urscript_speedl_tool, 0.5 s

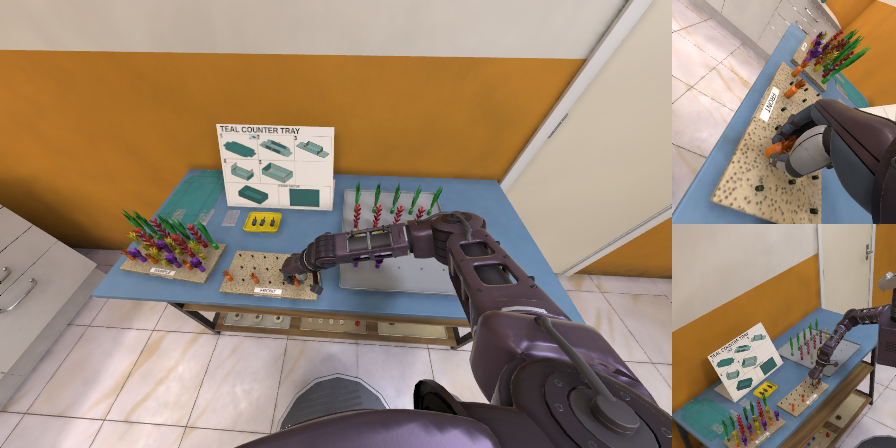R -115 604 291, 0 100 0, -97 0 24, 7, tips 13 29 104, 20 49 105, 5 48 105, -9 36 47, -18 35 43. Base. Head -12 50. Camera 646, 0 77 64, 100 0 0

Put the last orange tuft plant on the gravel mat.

speedl(in_tool([0.000, 0.001, -0.004, 0.00, 0.00, 0.00]), a=5)
rq_move(199)
set_thumb([-0.002, -0.038, 0.008])
set_index([0.003, 0.027, 0.005])
set_middle([0.001, 0.027, 0.004])
set_ring([0.000, 0.000, 0.000])
set_little([0.000, 0.000, 0.000])
set_base([0.000, 0.000, 0.000])
set_head([0.00, 0.00])
